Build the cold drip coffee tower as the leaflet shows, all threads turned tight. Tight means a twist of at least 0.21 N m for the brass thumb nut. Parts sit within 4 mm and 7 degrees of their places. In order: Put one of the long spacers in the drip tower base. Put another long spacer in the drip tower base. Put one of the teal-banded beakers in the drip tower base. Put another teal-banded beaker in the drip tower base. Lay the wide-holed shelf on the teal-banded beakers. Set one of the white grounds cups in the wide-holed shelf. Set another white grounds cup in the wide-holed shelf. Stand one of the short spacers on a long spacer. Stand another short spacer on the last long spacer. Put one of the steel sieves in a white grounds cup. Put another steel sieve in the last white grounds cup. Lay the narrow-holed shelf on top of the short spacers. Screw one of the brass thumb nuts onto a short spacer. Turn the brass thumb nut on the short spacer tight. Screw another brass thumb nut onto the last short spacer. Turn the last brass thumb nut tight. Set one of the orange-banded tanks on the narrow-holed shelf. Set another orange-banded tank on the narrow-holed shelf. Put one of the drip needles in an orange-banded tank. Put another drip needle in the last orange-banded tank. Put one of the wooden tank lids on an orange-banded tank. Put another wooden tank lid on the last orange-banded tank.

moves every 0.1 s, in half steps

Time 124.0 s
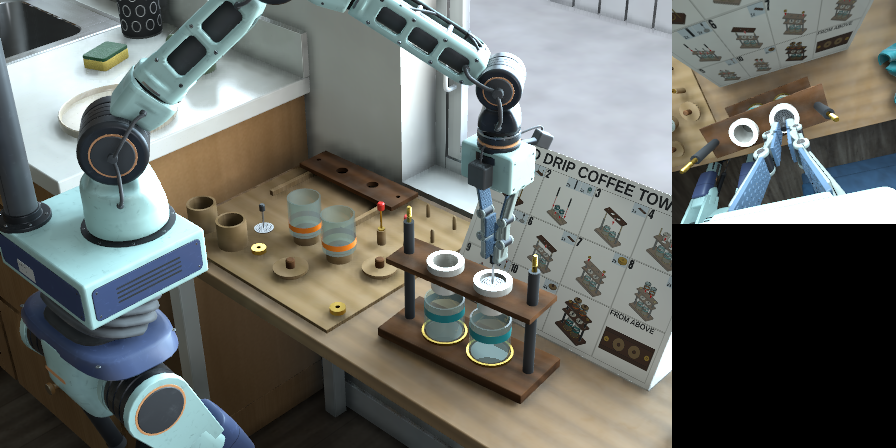C532 R549729595500600500569500428010e472619612

R500542500
R500542500
R500534500
R500524500
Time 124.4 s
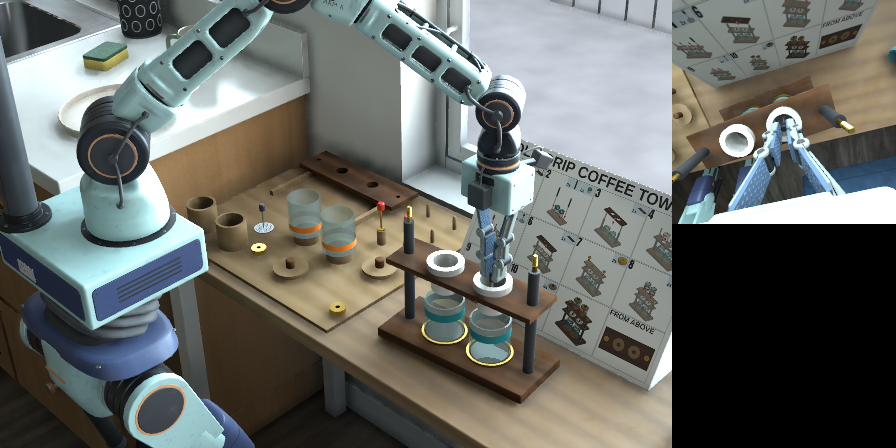C532 R549737595500600500569500428010e475623612

R500512500
R500506500
hold
hold
R500502500500500500513
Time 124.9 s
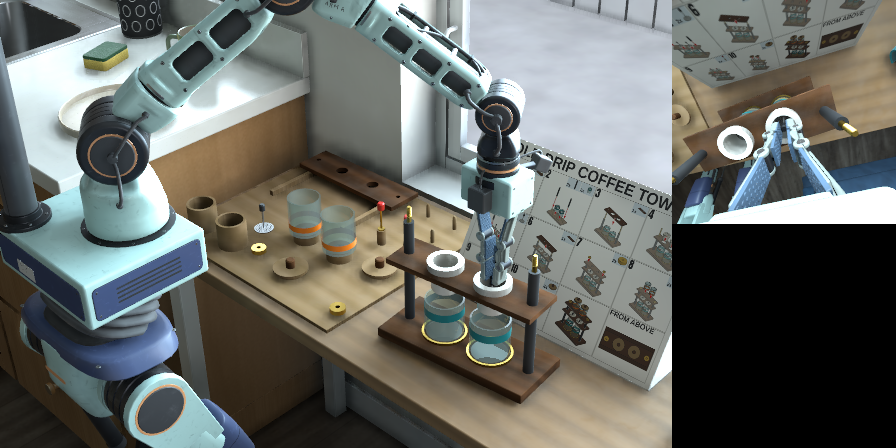C532 R549738595500600500569500428010e475623612

R500500500
R500498500
hold
hold
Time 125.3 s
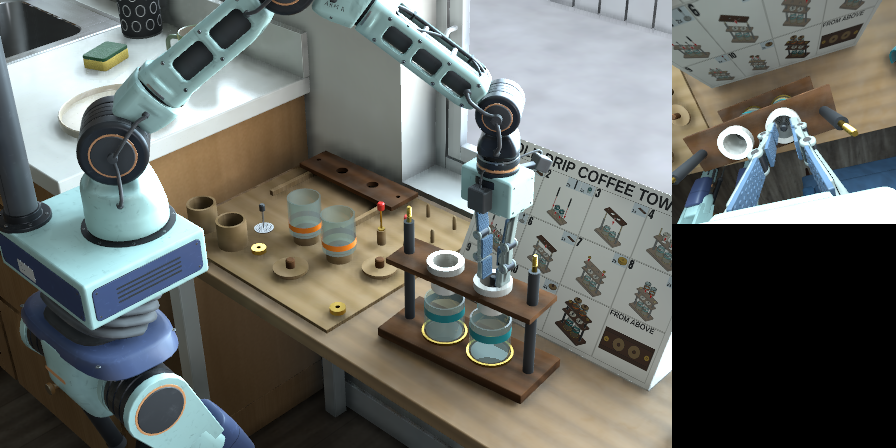C532 R549738595500600500569500428024e475623612

R497476500
R492452507
R475436528
R454434550
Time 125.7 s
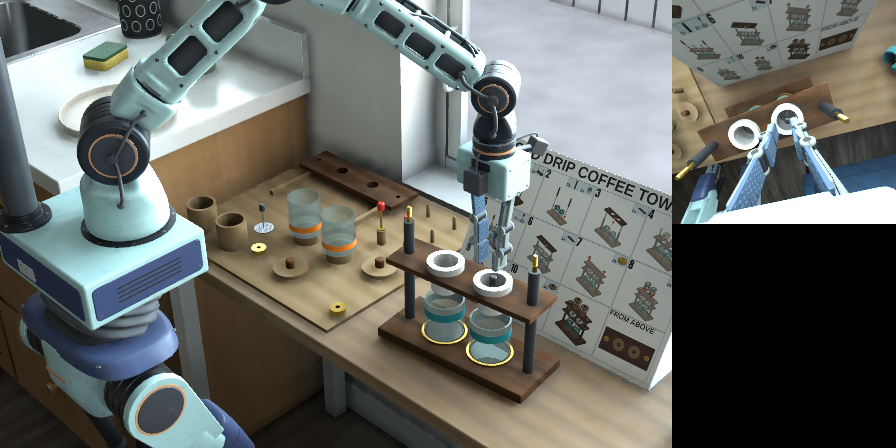C532 R547729598500600500569500428024e470618613

R440438565e434446534
R433446570
R431454575
R428462576500500503503
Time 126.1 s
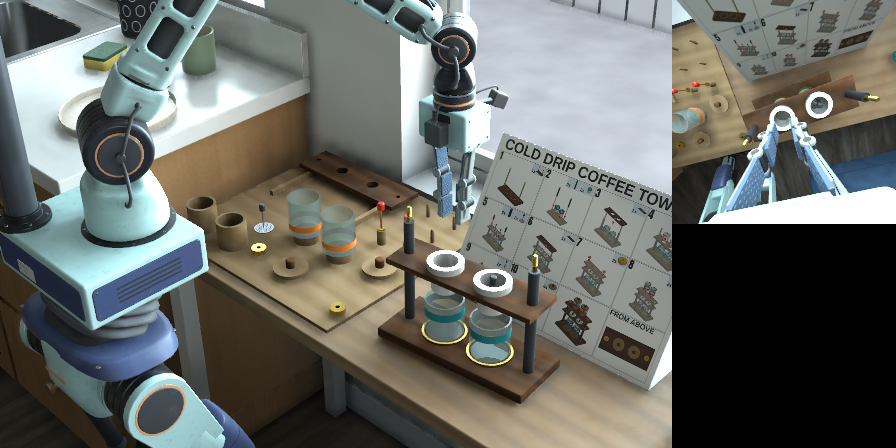C532 R533717613501600500569499428024e454606619

R426478579
R425492580
R425502580
R425510580
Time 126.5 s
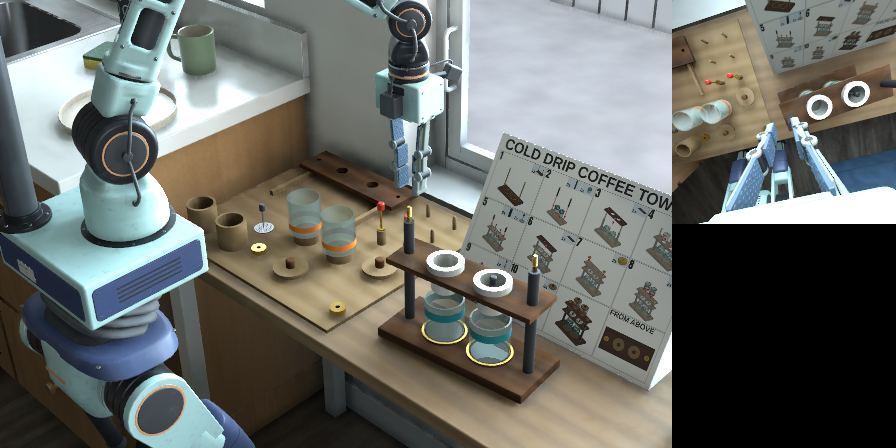C532 R516714631501600500569499428027e441599622

R426522579
R427534577
R430540577
R431542575
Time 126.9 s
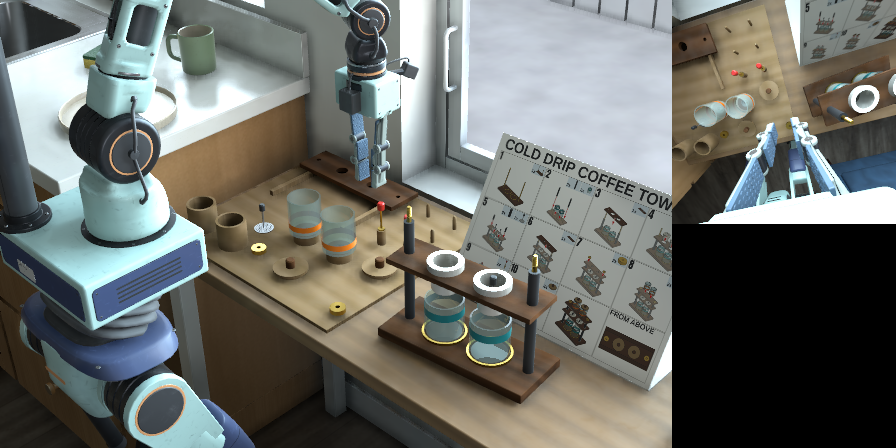C532 R500721648500600500569500428027e434597626

R430542574
R430540574
R428540576
R430540574500500500503
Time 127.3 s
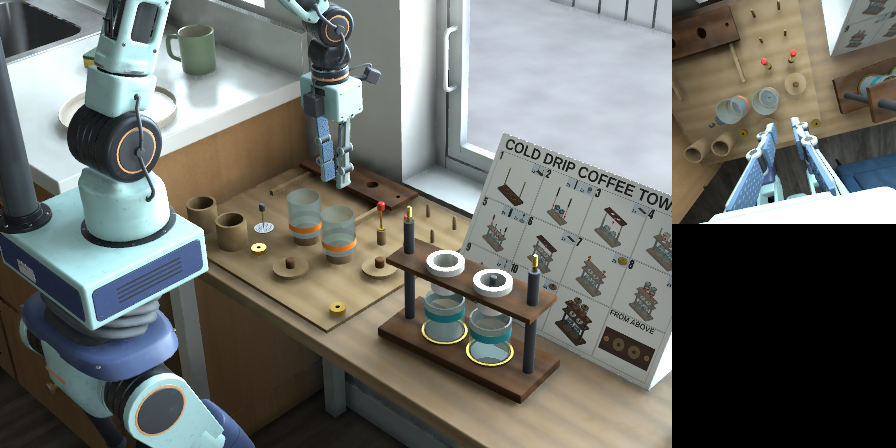C532 R485730664500600500569500428027e432598632

R428540576502500501503
R430540574502500501500
R430542574
R430542577
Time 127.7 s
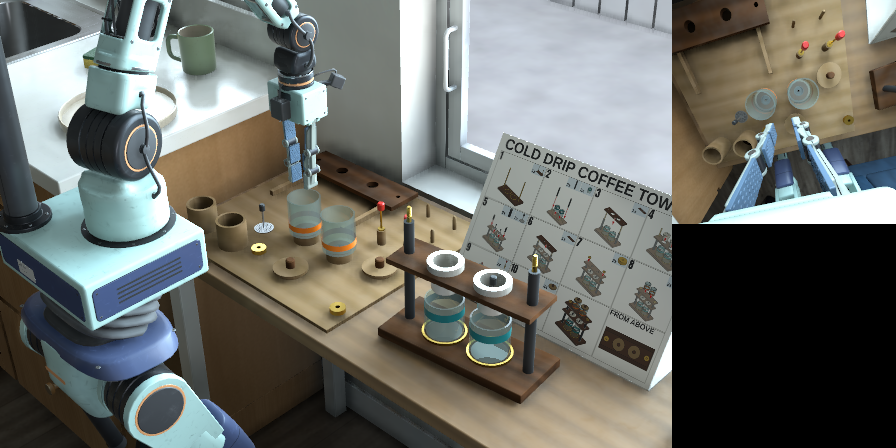C532 R469740681500600499569499428030e429602642

R430540577
R431540573
R433544570e475530560
R441546563
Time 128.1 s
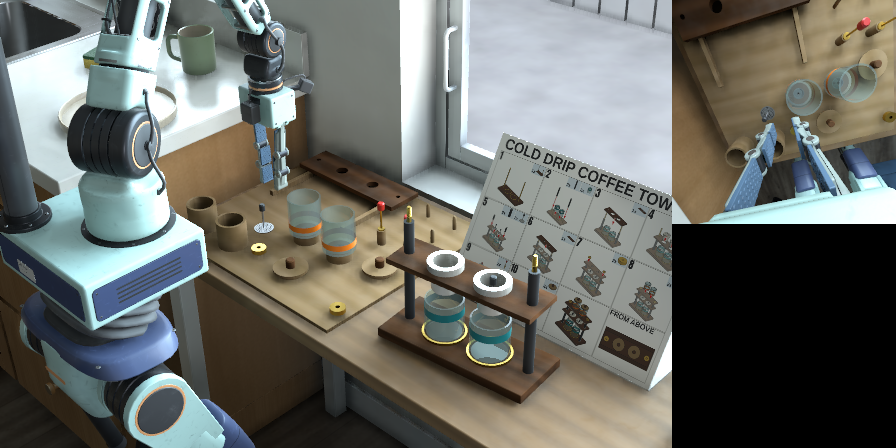C532 R454749697500600499569500428030e425608655

R459544544
R481536520
R494526508
R497516503
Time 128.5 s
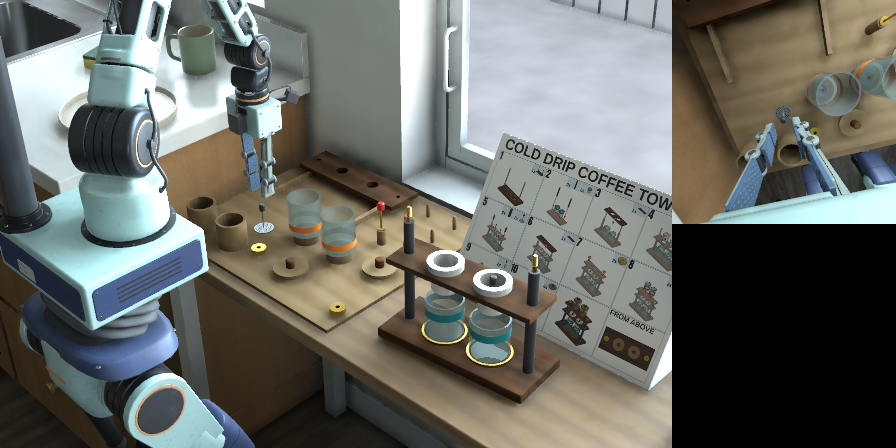C532 R448757704500600500569500428030e424613663

R499508502
R500504500
hold
hold
hold
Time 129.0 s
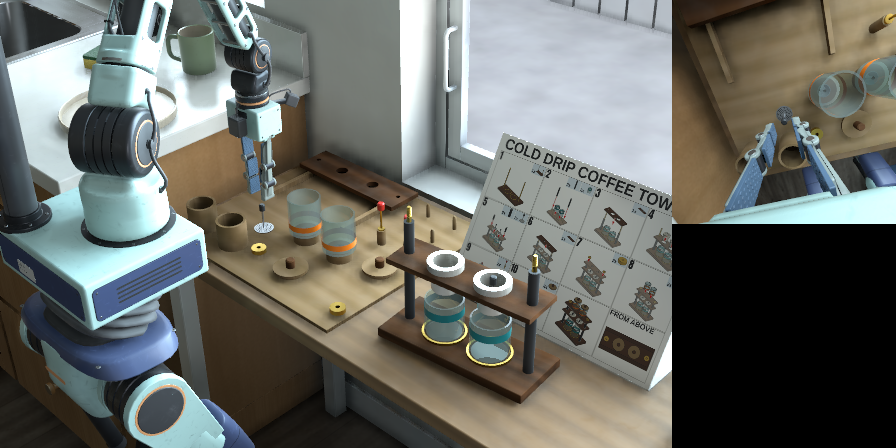C532 R448758704500600500569500428030e424614664

hold
hold
R501516498
R501530498
R500532500
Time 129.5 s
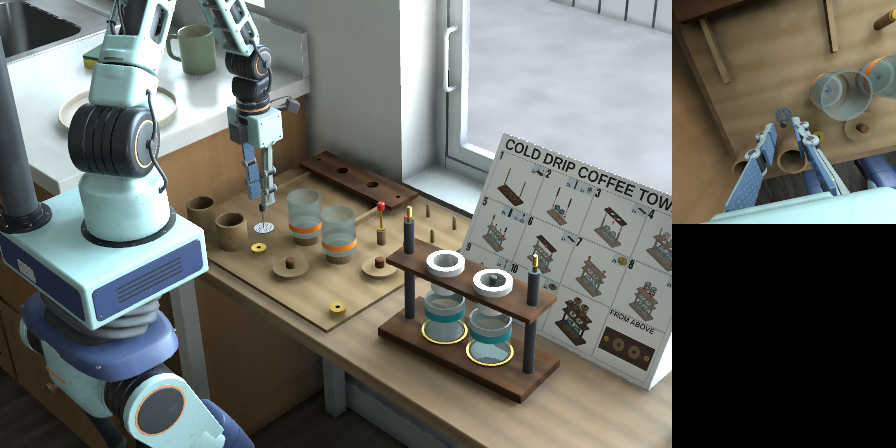C532 R448762704500600500569500428030e425616665

R500524500
R500514500
R500508500
hold
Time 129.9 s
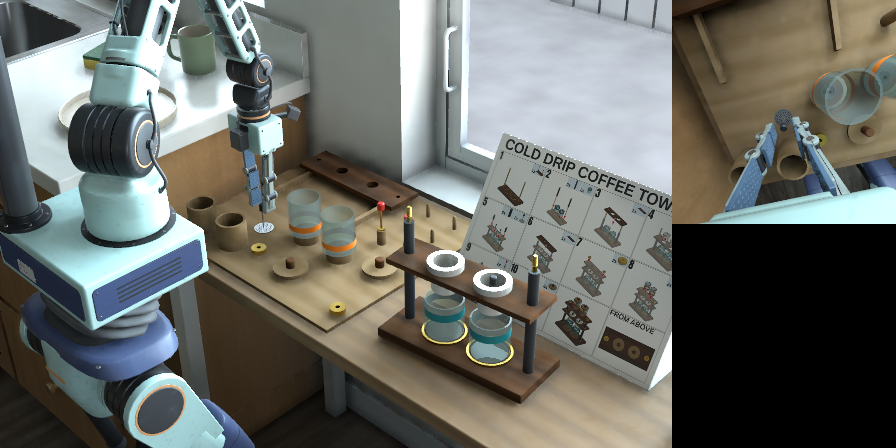C532 R448765704500600500569500428030e426618667

hold
R500500500500500500470
hold
hold
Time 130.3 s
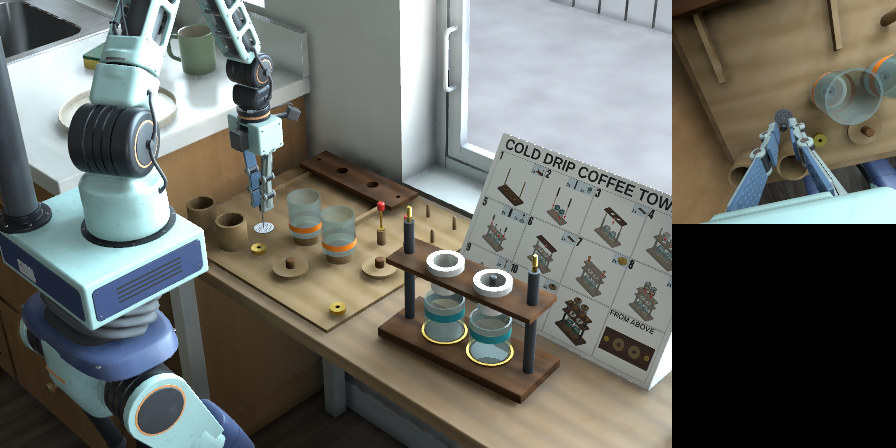C532 R448765704500600500569500428012e426618668

hold
hold
hold
hold
hold
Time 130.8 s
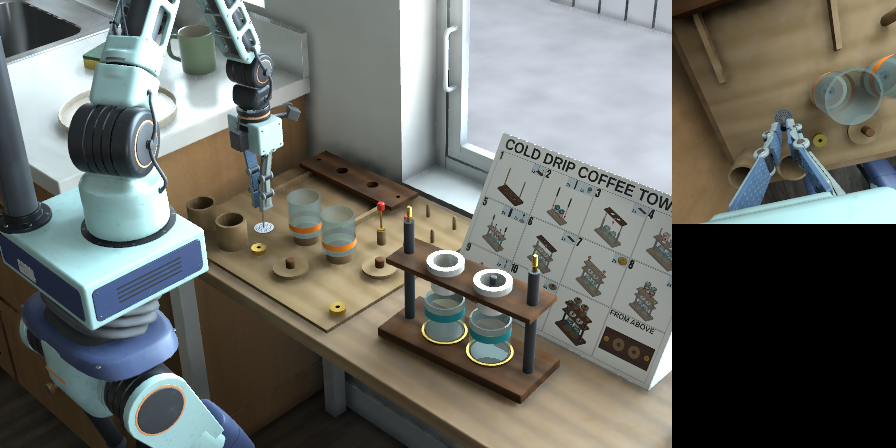C532 R448765704500600500569500428010e426618668

R500478500
R503452500
R511424493
R519406487
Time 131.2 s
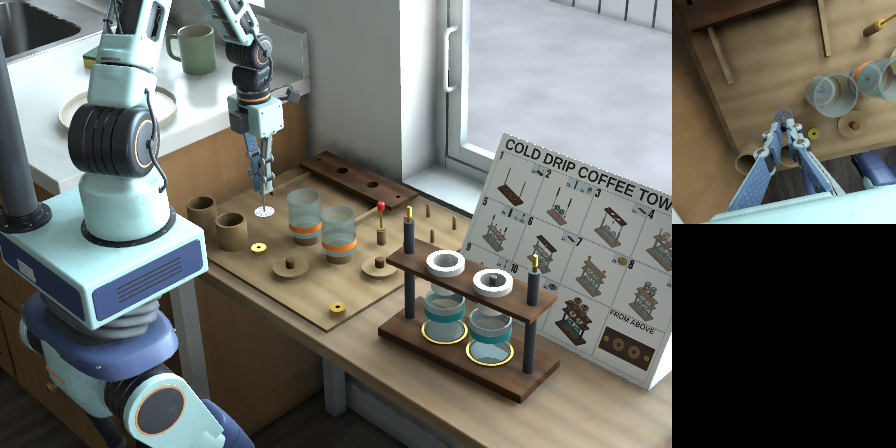C532 R450753703500600501569500428010e424612662

R529400480
R543408473
R560422461
R574438450
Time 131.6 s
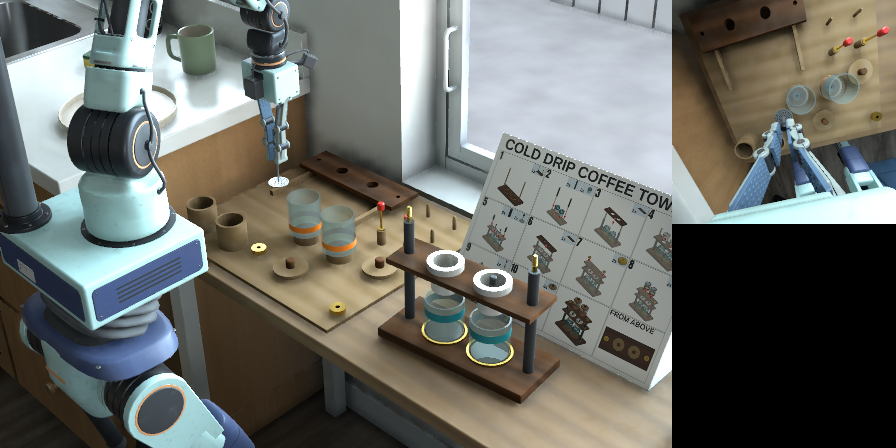C532 R460734695500600501569501428010e423602647

R581452442
R583460439
R580464436
R578462432
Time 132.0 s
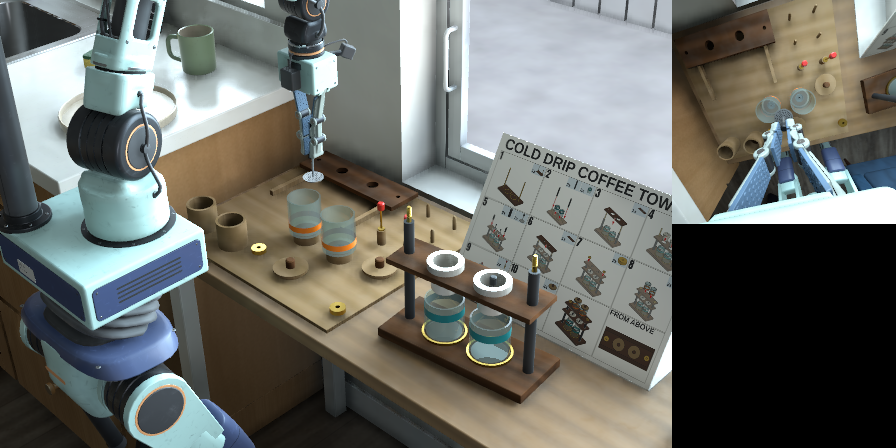C532 R478725682500600500569501428010e427599638

R577462431
R575462430
R572464427
R570462426
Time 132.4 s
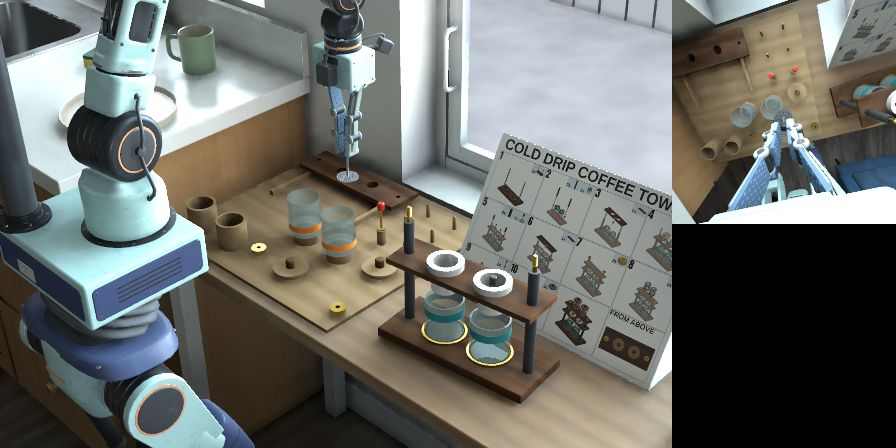C532 R494717666500600500569501428010e430598631

R570462423
R566464422
R563464419
R561464418
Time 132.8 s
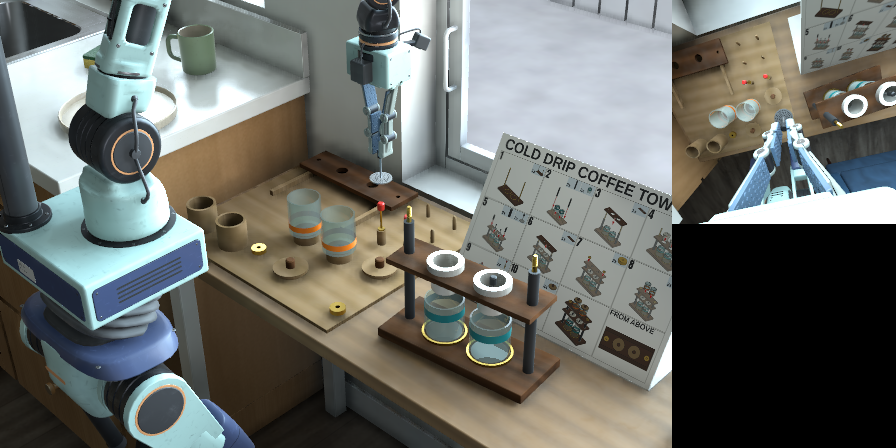C532 R509708648500600500569500428010e434597626

R561464415
R561466415
R559474411
R556490409
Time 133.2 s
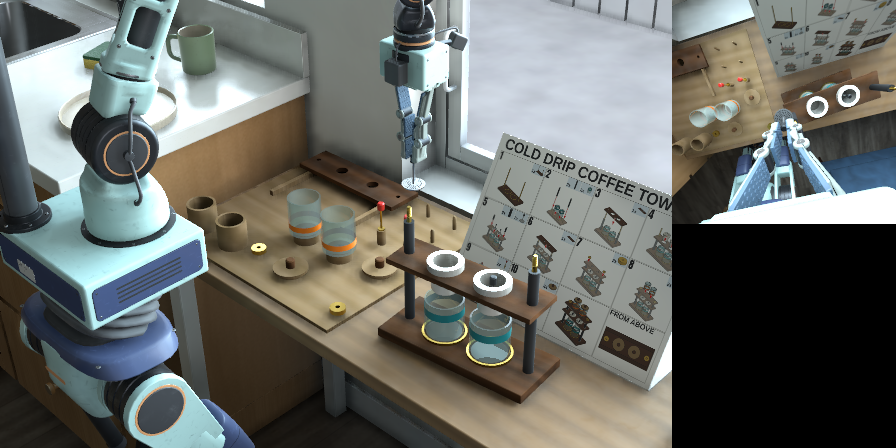C532 R522702629499600500569500428010e440599622

R551518412
R543544422e548522498
R532568438
R524578455
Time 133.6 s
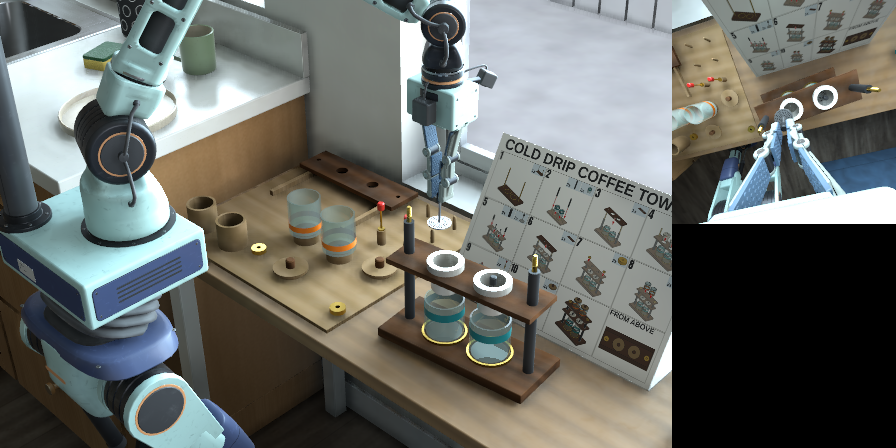C532 R530713613499600500569501428010e451604620

R513566472
R506546487
R501528496
R501516498
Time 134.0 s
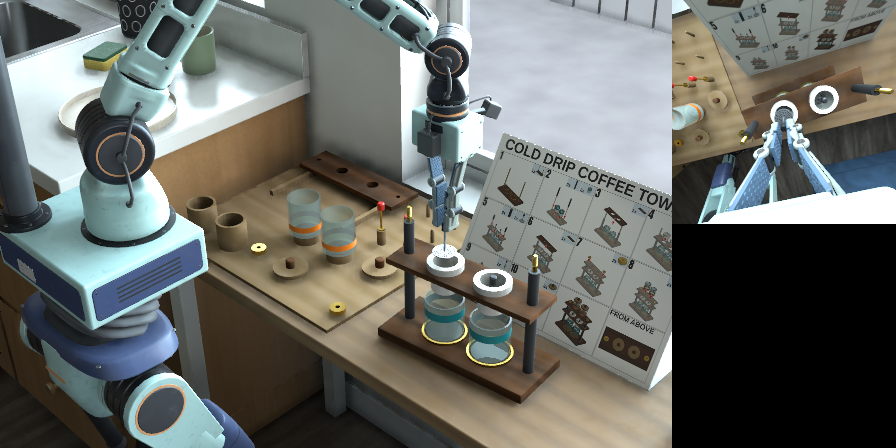C532 R531722610500600500569500428010e456607620

R501508498
R500506500
hold
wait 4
R500502500
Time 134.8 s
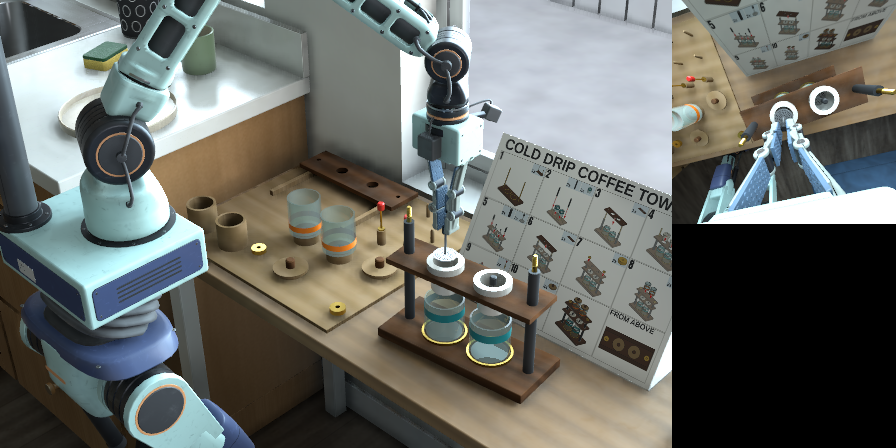C532 R531723610500600500569500428010e457608620

R500506500
R500510500
R502512501
R502512501
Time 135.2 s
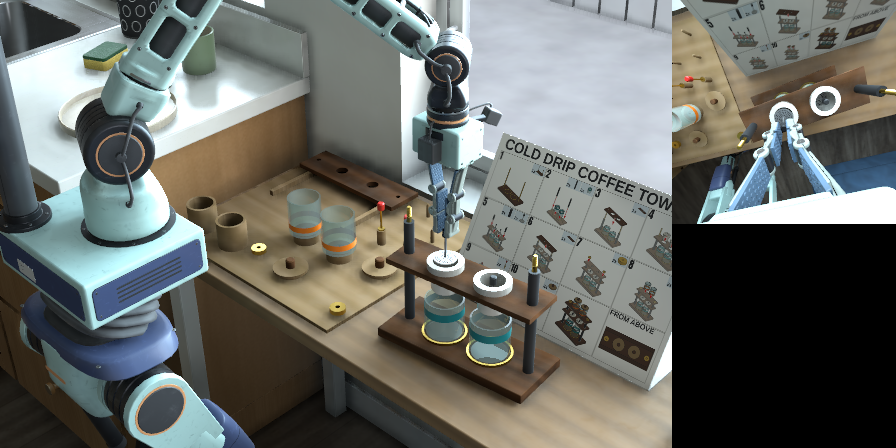C532 R532725610500600500569500428010e458608620

R500512500
R498508499
hold
R500500500
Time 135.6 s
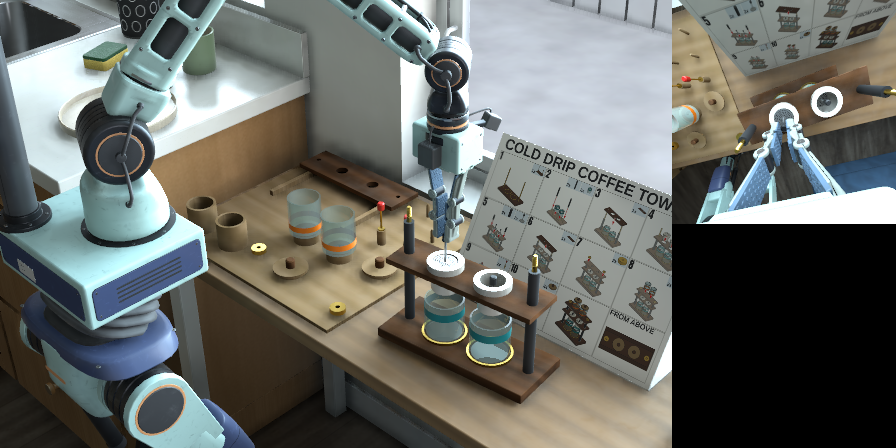C532 R532727610500600500569500428010e459609621

hold
hold
R500516500
R500530500
R501542498
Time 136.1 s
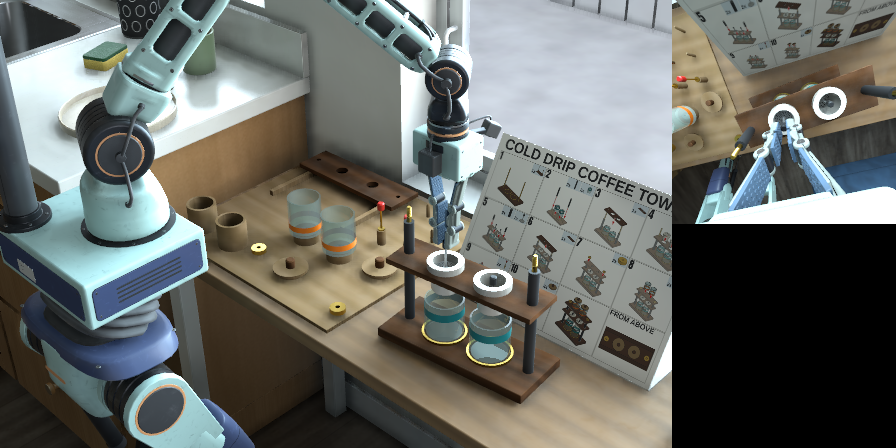C532 R532731610500600500569500428010e460610621

R500544500
R500536500
R500522500
R500512500
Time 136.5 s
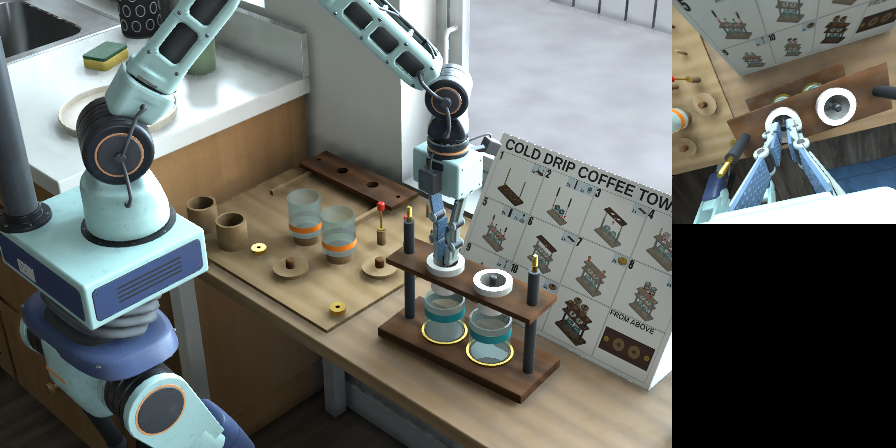C532 R532738610500600500569500428010e464613621

R500506500
R500502500
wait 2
R500500500500500500513
R500498500
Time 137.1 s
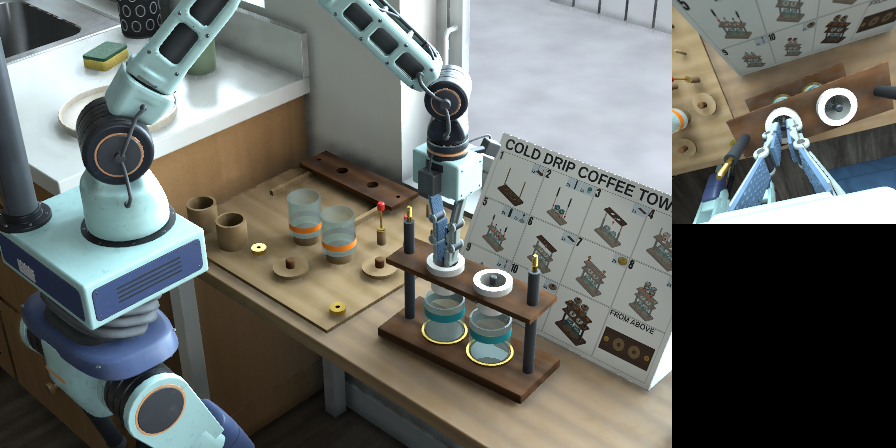C532 R532738610500600500569500428013e464613621

hold
hold
hold
R500478500
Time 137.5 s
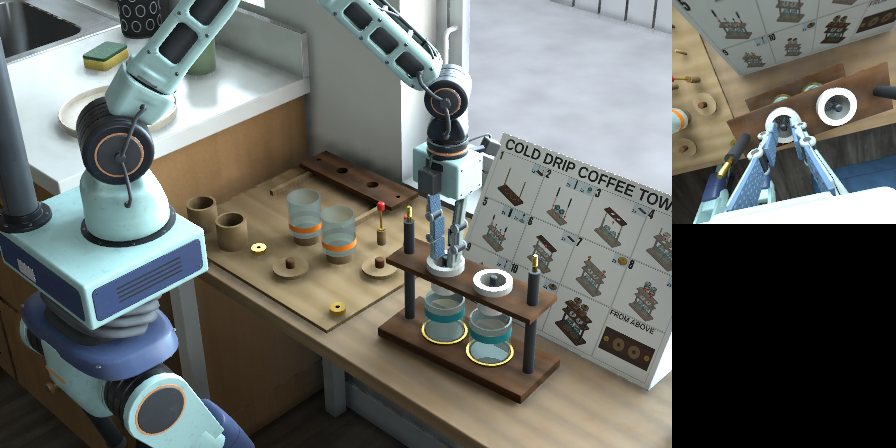C532 R532738610500600500569500428024e464613621

R500454503500502500503
R496426517500506500500
R494412533500512500507
R490414551500520500500
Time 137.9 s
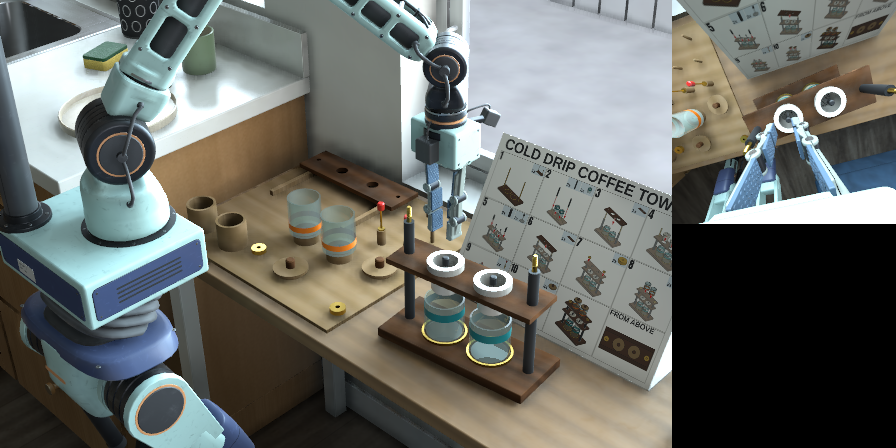C532 R531724614501600500566500425031e456607622

R486434568502526501506
R484476583500530503500
R483514594499534502507
R482538599500536500500e496516556
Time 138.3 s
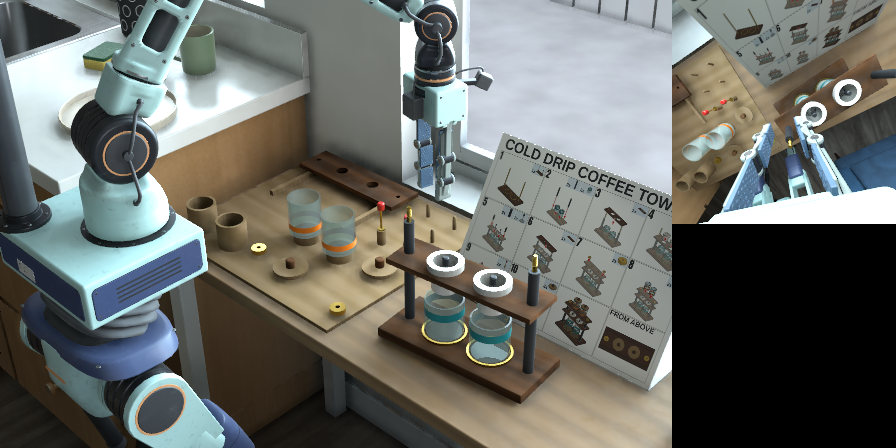C532 R528717631500600500547500412042e450605628

R482544599500538500507
R479546599500538500500
R482544599500536500506
R480544597502536501500
